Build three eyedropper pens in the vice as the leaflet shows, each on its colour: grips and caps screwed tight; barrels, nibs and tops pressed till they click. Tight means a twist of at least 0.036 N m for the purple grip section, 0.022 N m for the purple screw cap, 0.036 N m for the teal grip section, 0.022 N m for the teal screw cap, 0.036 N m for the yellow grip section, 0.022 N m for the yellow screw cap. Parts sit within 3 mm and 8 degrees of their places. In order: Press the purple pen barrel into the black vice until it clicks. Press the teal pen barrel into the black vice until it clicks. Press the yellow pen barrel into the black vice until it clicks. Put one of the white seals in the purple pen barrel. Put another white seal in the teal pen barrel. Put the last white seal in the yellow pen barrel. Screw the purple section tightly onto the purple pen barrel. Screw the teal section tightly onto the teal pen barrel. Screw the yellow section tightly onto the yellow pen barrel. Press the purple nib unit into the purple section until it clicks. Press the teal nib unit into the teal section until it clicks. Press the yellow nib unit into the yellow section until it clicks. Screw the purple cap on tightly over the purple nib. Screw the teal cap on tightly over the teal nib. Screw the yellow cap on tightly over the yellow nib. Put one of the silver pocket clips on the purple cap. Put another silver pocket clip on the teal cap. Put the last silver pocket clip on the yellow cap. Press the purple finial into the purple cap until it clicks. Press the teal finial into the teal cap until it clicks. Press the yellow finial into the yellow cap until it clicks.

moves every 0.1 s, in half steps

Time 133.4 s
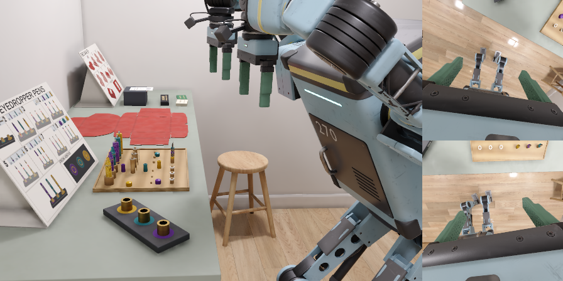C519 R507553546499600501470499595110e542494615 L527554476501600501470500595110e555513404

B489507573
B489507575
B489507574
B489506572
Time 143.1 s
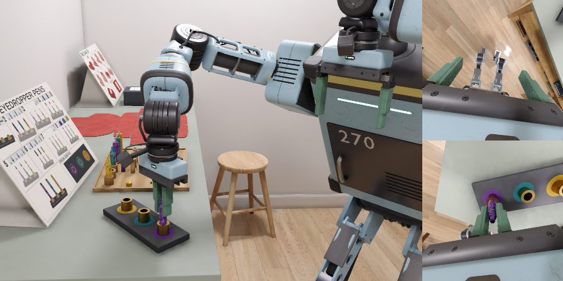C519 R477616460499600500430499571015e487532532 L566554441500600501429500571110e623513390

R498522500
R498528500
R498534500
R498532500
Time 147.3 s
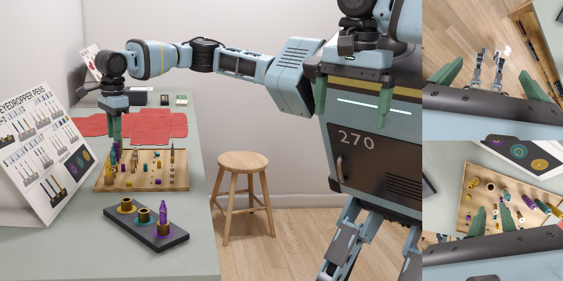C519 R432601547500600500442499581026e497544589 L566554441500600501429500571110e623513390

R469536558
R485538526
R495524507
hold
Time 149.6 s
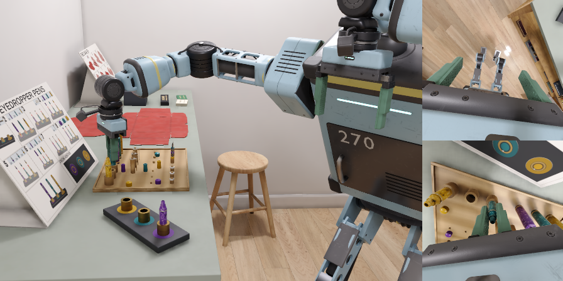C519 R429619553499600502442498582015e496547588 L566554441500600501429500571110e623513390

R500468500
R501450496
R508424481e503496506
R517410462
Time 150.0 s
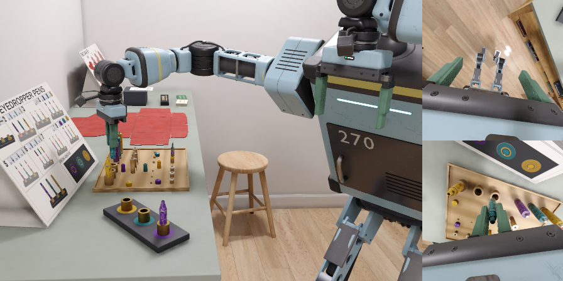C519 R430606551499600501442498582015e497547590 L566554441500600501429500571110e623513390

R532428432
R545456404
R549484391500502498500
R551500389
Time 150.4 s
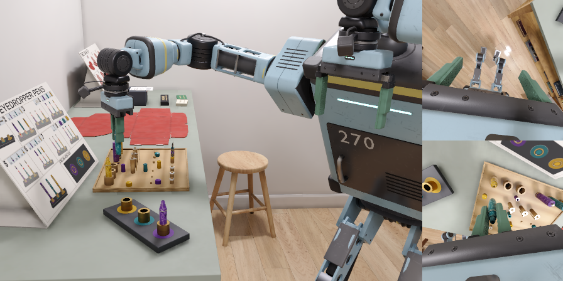C519 R439598529499600502443498582015e495541585 L566554441500600501429500571110e623513390

R551508389
R551508387
R551508387500502500500e480474436
R551508387
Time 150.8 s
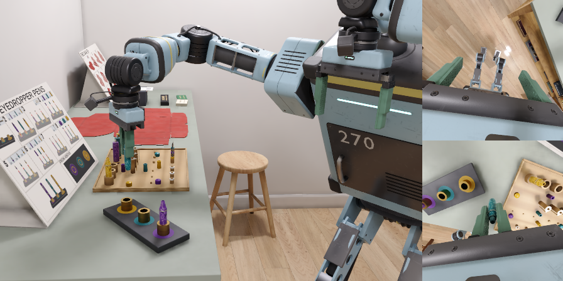C519 R450600505499600502444498583015e490534572 L566554441500600501429500571110e623513390

R551510389
R551510389498502500500
R549520393
R543530404
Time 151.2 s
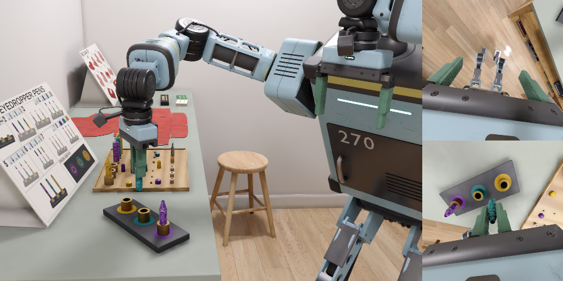C519 R461603480499600501444498583015e487529553 L566554441500600501429500571110e623513390

R528540436
R512542470
R501526492
hold
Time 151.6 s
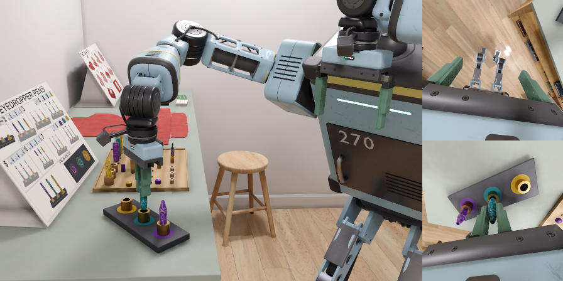C519 R464610474499600501444499583015e486530544 L566554441500600501429500571110e623513390

hold
hold
R500504502
R500510502
R500522502
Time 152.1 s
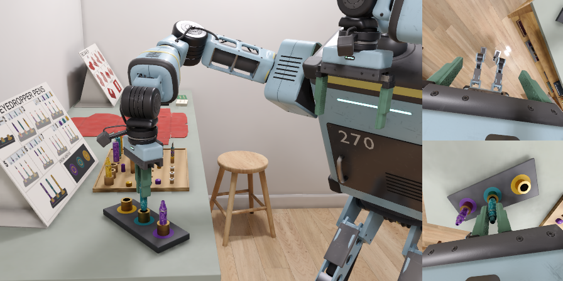C519 R464611474499600501444499583015e486531544 L566554441500600501429500571110e623513390

R498530500
R498528500
R500522500
R500522500
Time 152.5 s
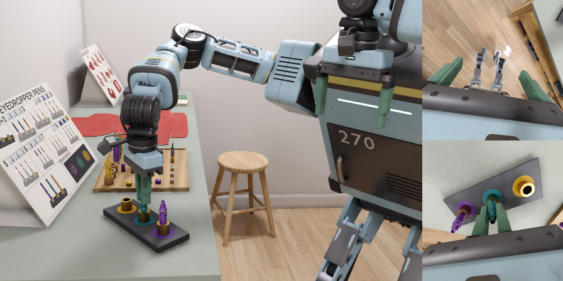C519 R464616474499600501444499583015e486533543 L566554441500600501429500571110e623513390

R498524500
R498530500
R498532500
R498526500e496516499
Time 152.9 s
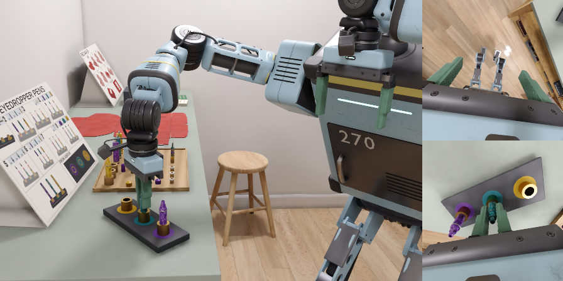C519 R464618474499600501444499583015e485534542 L566554441500600501429500571110e623513390

R498520500
R498512500
R498504500
R498500500
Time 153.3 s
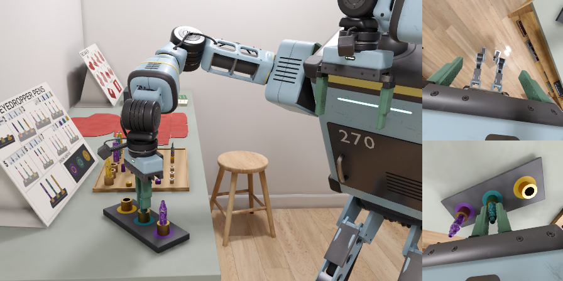C519 R464618474499600501444499583015e485534543 L566554441500600501429500571110e623513390

R498496500
hold
hold
R500500500500500500500
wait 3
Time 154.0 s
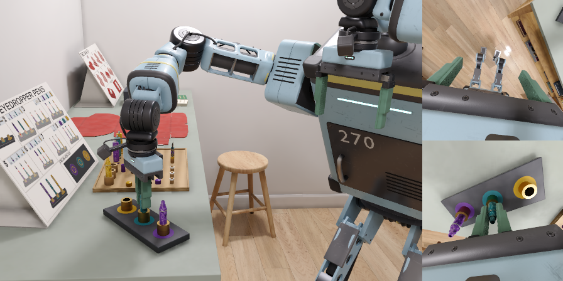C519 R464618474499600501444499583015e485534543 L566554441500600501429500571110e623513390

R500500500500500500511
hold
hold
hold
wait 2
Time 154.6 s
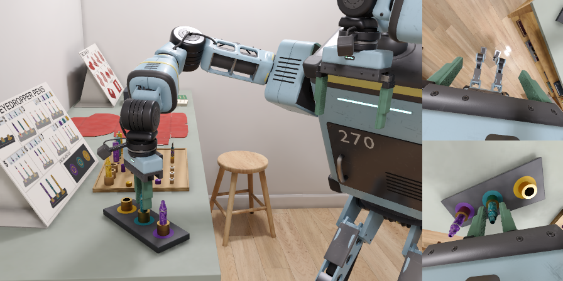C519 R464618474499600501444499583026e485534543 L566554441500600501429500571110e623513390

R500476500500500502500
R500450502
R499430504
R492426513
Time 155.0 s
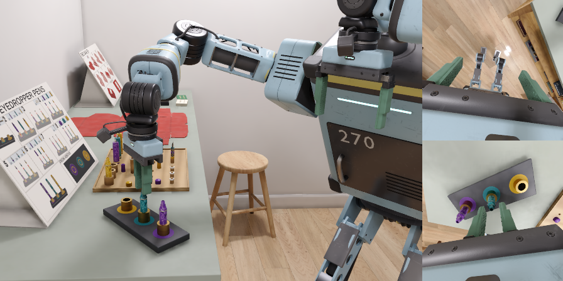C519 R464606475498600500444499583026e486530545 L566554441500600501429500571110e623513390

R473440544500504500500
R455462574500508500500
R445482593500508498500
R440494600502508498500
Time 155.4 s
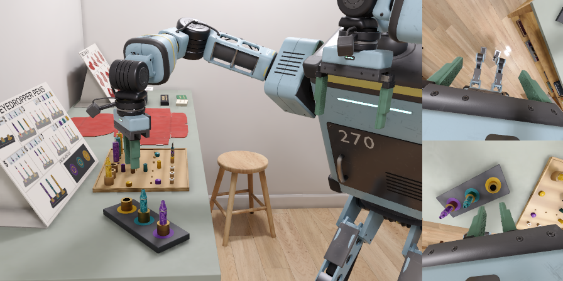C519 R454599492499600500449499586026e488529558 L566554441500600501429500571110e623513390

R438500602502510500500
R440502600500510500500e510528563
R440504602500510500500e511528557
R440506602502510500500e510526545
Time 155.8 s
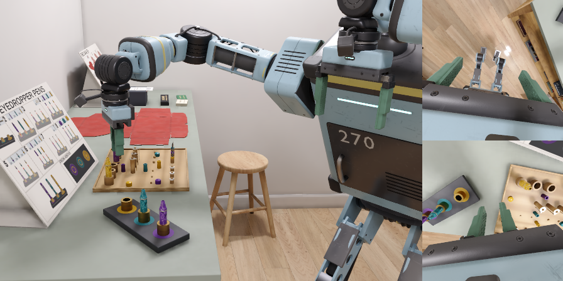C519 R440599515499600501456499590026e490534572 L566554441500600501429500571110e623513390

R441516596502510500500
R446530587500508500500
R465538557500504502500
R485538526
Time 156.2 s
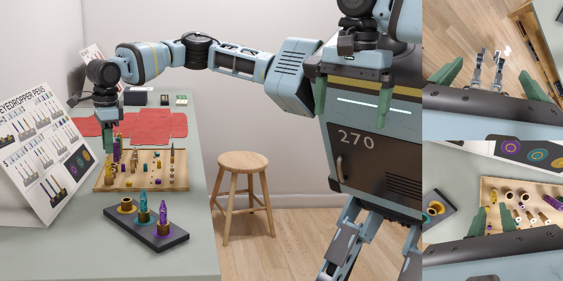C519 R431606530500600501460499592026e491539578 L566554441500600501429500571110e623513390

R495524507
hold
R500500500500502500500
hold
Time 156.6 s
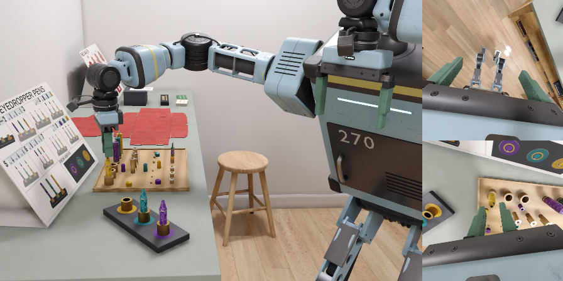C519 R431608531499600501460499592026e491540578 L566554441500600501429500571110e623513390

R500500500500500500500
hold
R500502498
R500520498
R500538498
R500548498
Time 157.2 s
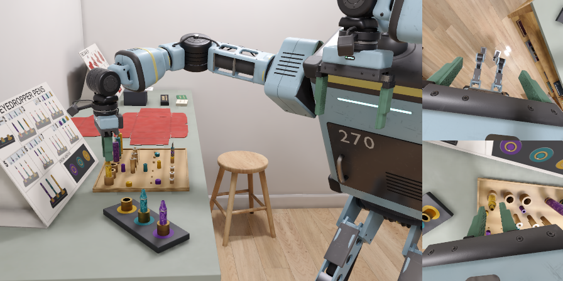C519 R431612531499600501460498592026e491541577 L566554441500600501429500571110e623513390

R500548498
R500536500
R498520500
hold
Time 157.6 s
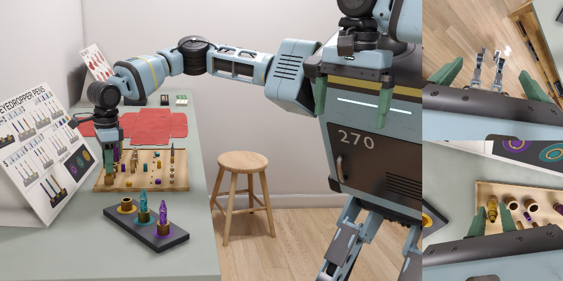C519 R430620530499600501460498592026e490543575 L566554441500600501429500571110e623513390

R500502500
R500500500500500500473
hold
hold
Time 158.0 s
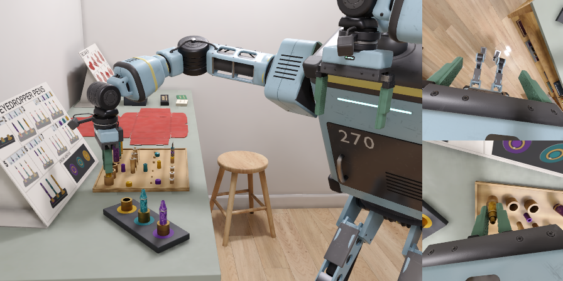C519 R430620531499600501460498592016e490543575 L566554441500600501429500571110e623513390

hold
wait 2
R500494500
R500486500
R502470500
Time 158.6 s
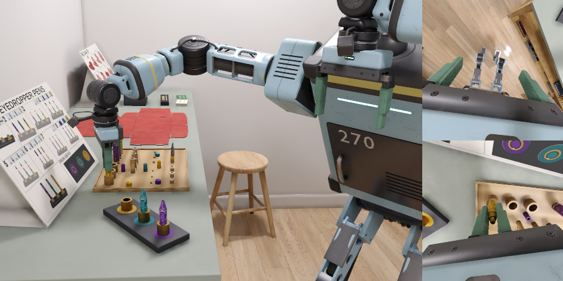C519 R430618530499600501460498592015e490543575 L566554441500600501429500571110e623513390

R503454496
R511444478
R522442453
R537454423500498500500
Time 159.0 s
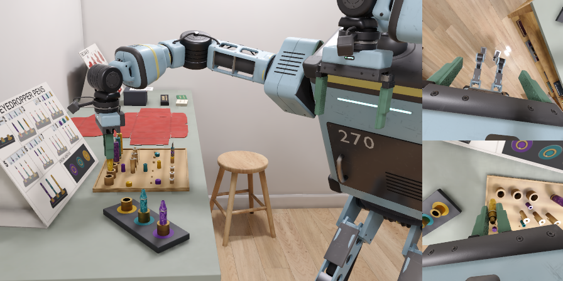C519 R434606523499600501460499592015e490539575 L566554441500600501429500571110e623513390

R548470401
R553484393e485480445
R553492391500498498500
R552506395
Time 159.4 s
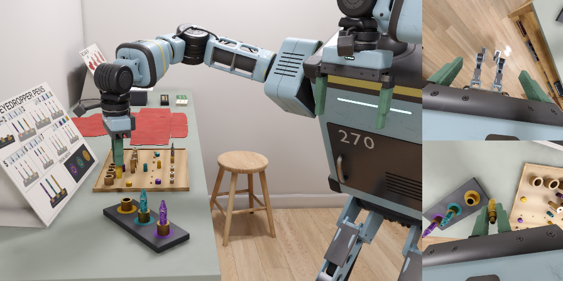C519 R445603499499600501459498591015e488533564 L566554441500600501429500571110e623513390

R547518404
R531530438
R515536472
R503526492
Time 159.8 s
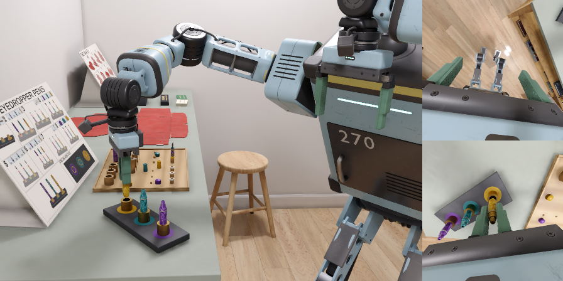C519 R451610488500600501458499591015e486533553 L566554441500600501429500571110e623513390

hold
hold
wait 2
R500500502
hold
